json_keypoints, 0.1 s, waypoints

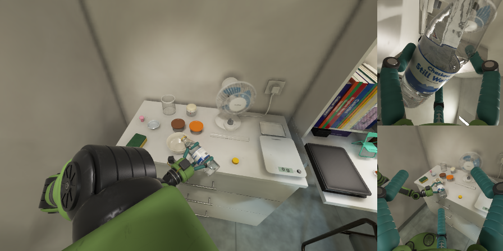R 395 -42 452, 8 99 -7, 93 -5 36, 102. L 382 371 81, 99 14 0, -11 73 68, 85. Camera 97 67 662, 40 58 -71, 82 -57 0
{"right": {"points": [384.8, -161.4, 460.5, 338.3, -38.8, 429.8, 451.6, -45.3, 474.3]}, "left": {"points": [263.0, 353.9, 80.6, 376.2, 409.2, 116.2, 387.3, 332.6, 45.3]}}

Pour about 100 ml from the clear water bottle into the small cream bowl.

{"right": {"points": [384.5, -161.7, 460.6, 337.9, -39.2, 429.9, 451.3, -45.7, 474.5]}, "left": {"points": [262.3, 354.6, 91.5, 375.3, 411.6, 121.7, 386.8, 331.8, 61.0]}}
